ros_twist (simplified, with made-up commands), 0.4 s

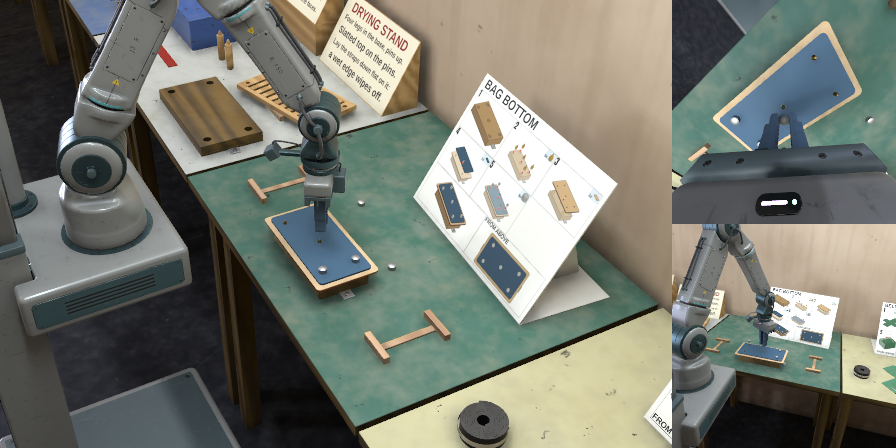R 414 -171 94, 0 0 -100, 56 83 0, 14. Base. Camera -189 -1349 1090, 38 70 -60, 88 -48 0

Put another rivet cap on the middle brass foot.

twist: {linear: {x: -0.009, y: 0.005, z: -0.064}, angular: {x: 0.00, y: 0.00, z: 0.00}}
gripper: {position: 0.000}
cmd_vel: {linear: {x: 0.000, y: 0.000}, angular: {z: 0.000}}
